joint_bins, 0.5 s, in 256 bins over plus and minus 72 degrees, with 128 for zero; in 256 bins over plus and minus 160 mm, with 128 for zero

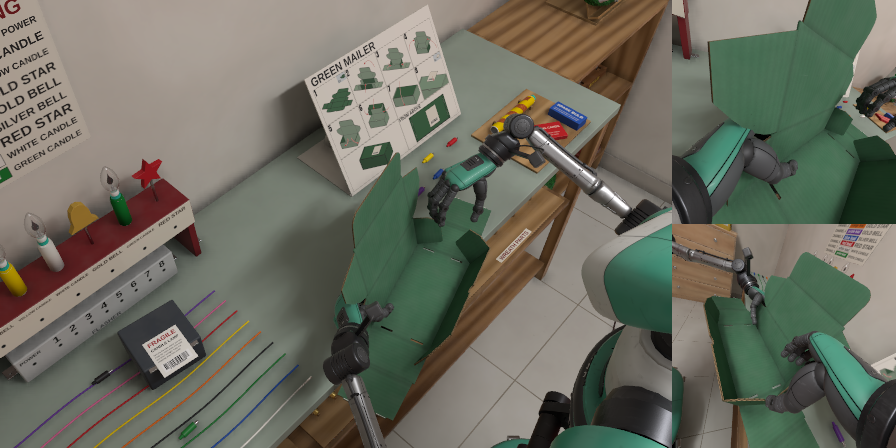R joints 17 46 12 104 93 -87 -32, 456 -296 118, -7 35 -93, 65 72 22, 66, tips 15 5 124, 21 85 126, 4 86 125, -13 86 122, -26 86 110. L joints 42 25 -45 91 78 -42 26, 518 -77 51, -29 -80 -52, -94 35 0, 34, tips 15 -22 124, 21 -71 125, 4 -71 125, -12 -72 122, -28 -74 109. Torso joints 220. Base. Camera 221 587 1142, 33 -55 -76, -86 -51 0

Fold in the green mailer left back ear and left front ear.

148 129 103 129 122 119 110 159 128 130 127 128 129 128 128 129 128 128 128 128 128 127 128 128 128 128 128 128 128 128 92 128 128 128 128 128 128 128 128 128 128 128 128 128 128 128 128 128 128 128
